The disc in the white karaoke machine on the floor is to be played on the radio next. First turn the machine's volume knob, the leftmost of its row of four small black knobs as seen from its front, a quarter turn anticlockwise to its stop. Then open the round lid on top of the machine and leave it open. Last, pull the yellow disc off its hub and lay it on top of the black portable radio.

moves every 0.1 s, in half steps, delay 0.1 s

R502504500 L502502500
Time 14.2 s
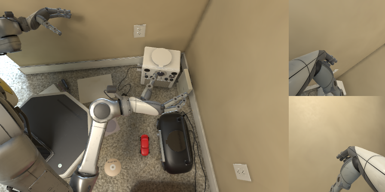C570 R529637309564510576577495436103t509490633i525612635m507613635r489613631e451671215 L416671401597519482483492402104t509510633i525388635m506387635r489387631e286677349

Ri499500500m500498500
Ri497500500m499479498r500489501
Ri494500500m498453484r499455493
Ri493500499m500443458r499437468
Rm501460455r500448443
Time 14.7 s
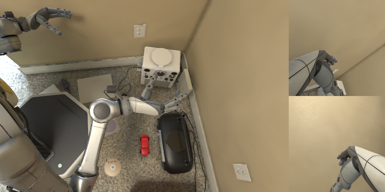C570 R529637309564510576577495436081t509490633i519612635m505563616r488566621e451671215 L416671401597519482483492402104t509510633i525388635m507387635r489387631e286677349

Rm502484469r500478451
Rm501496488r501496478
Rm500499493r501500493
Rm500500495r501500497
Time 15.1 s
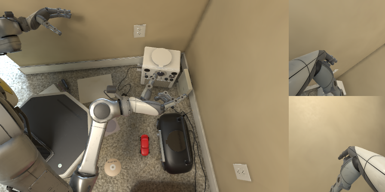C570 R529637309564510576577495436073t509490633i517612634m507547584r489543574e451671215 L416671401597519482483492402104t509510633i525388635m507387635r489387631e286677349

R501506506489496494500t501505501i500491502
R497508514469486480500t501509501i499488502
R494512521453480468500t502511500i500486501e535446444
R491516525444476463500t502510500i500489500e548432440
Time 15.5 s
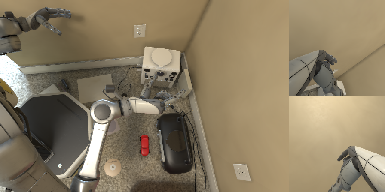C570 R527638312560517578579472446058t510499634i516600636m507547581r489543572e455665208 L416671401597519482483492402104t509510633i525388635m507387635r489387631e286677349

R488516528441472460500t502509500i500490500e554424443
R488516528439472459500t502509500i500491500e558420452
R488516528439472459500t502510500i500490500e565414462
R488516530439472459500t502511500i500489500e569412471
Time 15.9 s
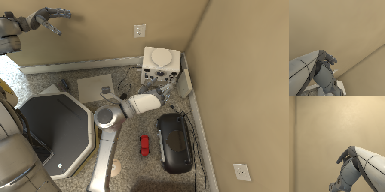C570 R524641318552536577571431484040t512511634i516587636m507547581r489543572e468649198 L416671401597519482483492402104t509510633i525388635m507387635r489387631e286677349

R488518530439472459500t502510500i500495500e569412481
R488518528441472458500t502509500i500495500e569410491
R488520528441472456500t499502500i500493499m500500499e569410501
R488524528441474456500t501520496i503473493m500500497r500501497e567414511
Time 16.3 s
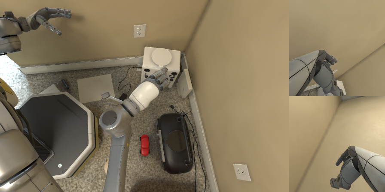C570 R521646324553553567543416532025t514521634i517578636m507547580r489543572e483630196 L416671401597519482483492402104t509510633i525388635m507387635r489387631e286677350

R489526526444474454500t500498500i500499500m500501500r500500499e564418519
R487530524446472455500t500498501m500500501r500500501e559422524
R488534522448472453500t499494502e552432526
R490536520448470451500t500499500r500500501
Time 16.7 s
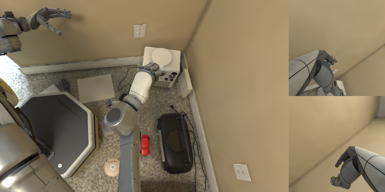C570 R518652329561557554504429571022t514523634i517576635m507547580r489543571e496614201 L416671401597519482483492402104t509510633i525388635m507387635r489387631e286677349

R491542517449470449500
R493546515453470448500
R495548515453470446500
R497550518453470446500
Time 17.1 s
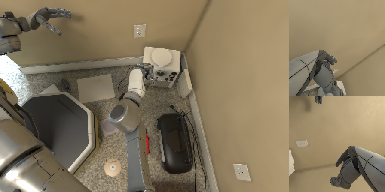C570 R517661332572549549464466587022t514524634i517577636m507547580r489543572e503609208 L416671401597519482483492402104t509510633i525388635m506387635r489387631e286677349

R499552518455468446500e529494540
R502554519458468445500e528500542
R508558524461468441500e528510544
R513560527465468440500e525520548
